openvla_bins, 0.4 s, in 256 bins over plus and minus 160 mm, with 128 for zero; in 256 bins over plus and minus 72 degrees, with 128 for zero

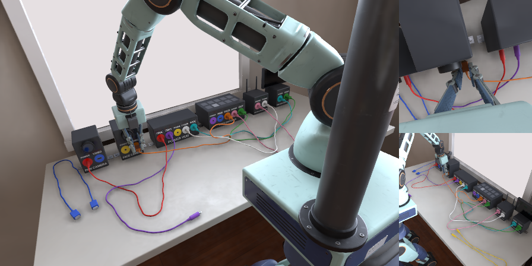R -239 49 886, -2 73 68, 89 -30 35, 19. Base. Camera 1303, -10 -86 -50

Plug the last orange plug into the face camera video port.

124 123 135 129 128 128 0 128 128 128
